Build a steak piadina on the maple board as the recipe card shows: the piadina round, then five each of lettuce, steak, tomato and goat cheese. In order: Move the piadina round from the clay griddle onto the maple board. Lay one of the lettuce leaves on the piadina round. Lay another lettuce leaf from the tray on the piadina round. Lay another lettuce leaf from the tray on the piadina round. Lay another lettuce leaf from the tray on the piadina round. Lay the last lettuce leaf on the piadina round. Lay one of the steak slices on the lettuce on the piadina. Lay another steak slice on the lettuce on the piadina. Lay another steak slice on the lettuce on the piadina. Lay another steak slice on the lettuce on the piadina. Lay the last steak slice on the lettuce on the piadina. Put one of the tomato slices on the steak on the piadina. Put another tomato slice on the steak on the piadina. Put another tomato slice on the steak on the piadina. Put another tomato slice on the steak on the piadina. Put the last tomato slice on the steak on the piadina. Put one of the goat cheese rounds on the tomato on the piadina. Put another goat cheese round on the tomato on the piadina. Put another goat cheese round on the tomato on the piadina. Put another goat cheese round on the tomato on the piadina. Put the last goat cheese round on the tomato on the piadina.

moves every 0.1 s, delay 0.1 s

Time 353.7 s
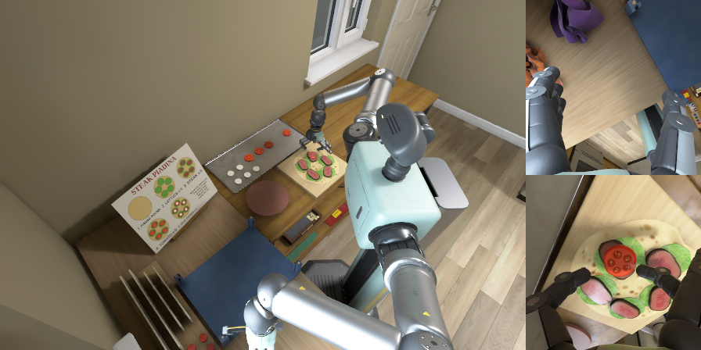C550 R570786538500600500599500484056t500462634i523601631m500536636r477603629e629672524 L499731294499600500498500600126t500576645i523426647m500426647r477426647e565635264

R475498543500512500500e471511513
R474499545500512500500e467512513
R474499544500512500500e464511512
R474499544501513500500e463512510
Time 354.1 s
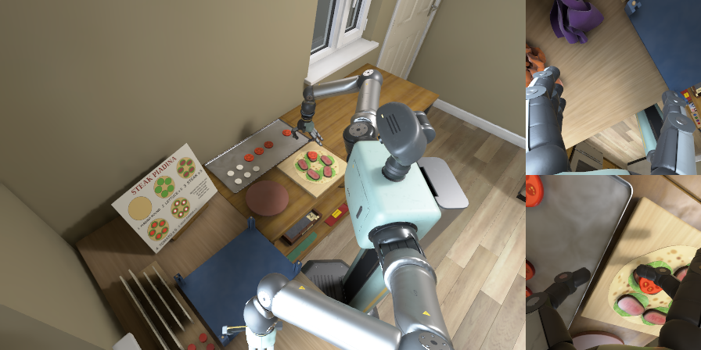C550 R561785554500600500595500470056t500462634i523601631m500536636r477603629e617676529 L499730294499600500498500600126t500576645i523426647m500426647r477426647e564634264

R474499544501513500500e459515509
R475501543501512500500
R475505543501512500500
R480516535501510500500
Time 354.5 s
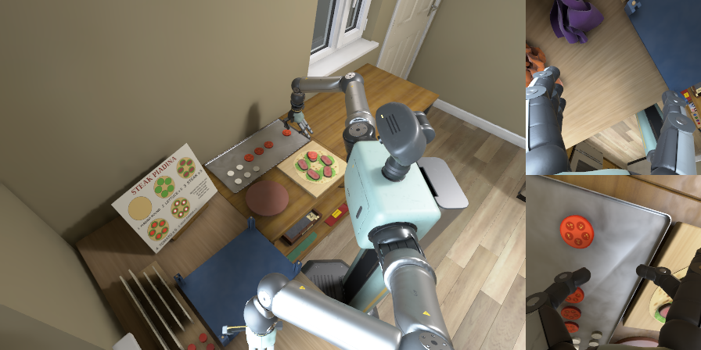C550 R548786576500600499587500450056t500462634i523601631m500536636r477603629e599682533 L499730294499600500498500600126t500576645i523426647m500426647r477426647e565634264

R486524525501507500500
R494525514501504500500
R499521505
R502511501
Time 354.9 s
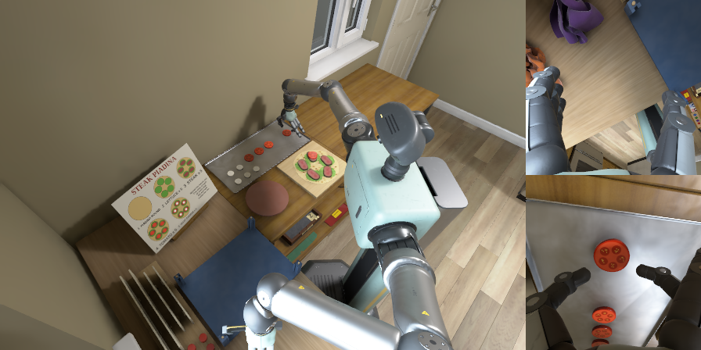C550 R541795588500600499581499441056t500462634i523601631m500536636r477603629e580691533 L499731294499600500498500600126t500576645i523426647m500426647r477426647e565634264

R502503499
hold
hold
R500506499
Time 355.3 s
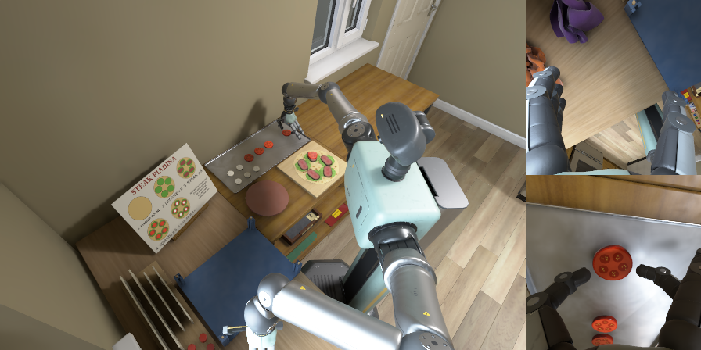C550 R541799588500600500581500441056t500462634i523601631m500536636r477603629e579693532 L499730294499600500498500600126t500576645i523426647m500426647r477426647e565634264

R499512499
R500512499
R501508499
R502505499
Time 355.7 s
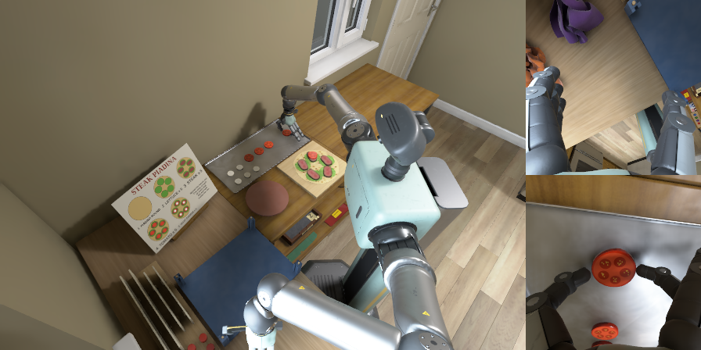C550 R540803588500600500581500441056t500463633i523601631m500536636r477603629e576695532 L499730294499600500498500600126t500576645i523426647m500426647r477426647e565634264

R501505499t500500501
hold
Rt500501502
R501505499t500503499i500502498m500498498
